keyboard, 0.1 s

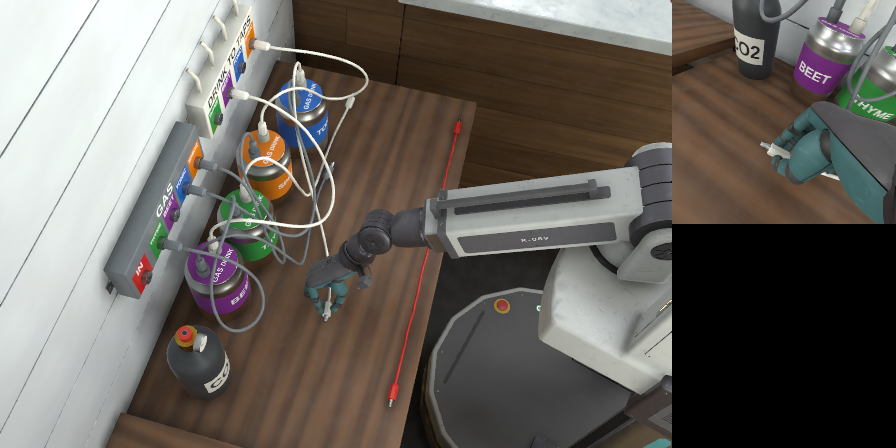R -16 1340 560, 7 93 -36, -98 13 14, 12, tips 14 35 122, 23 61 123, 6 62 122, -8 29 68, -17 30 59. Base. Camera 2155, 0 87 49, 100 0 0

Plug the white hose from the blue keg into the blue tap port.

> d6 r2 w21 k3 e5 l2 x12 thumb 0 2 -2 index 0 -1 -1 middle 0 -1 -1 ring 0 1 -1
